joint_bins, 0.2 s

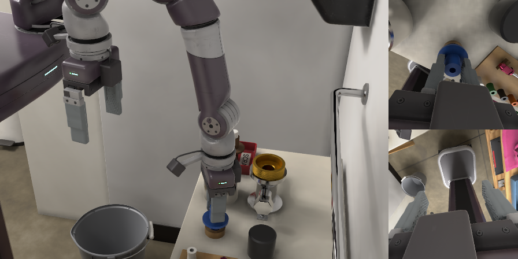R joints -42 11 25 118 0 26 42, 286 12 318, 0 0 -100, 0 -100 0, 94. L joints -4 59 36 71 0 14 37, 453 162 61, 0 0 -100, 55 -83 0, 30. Torso joints 881. Camera 731 -605 758, -34 78 -52, 92 40 1

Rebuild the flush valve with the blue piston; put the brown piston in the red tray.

128 128 128 128 128 128 128 255 128 128 128 129 128 128 128 0 128
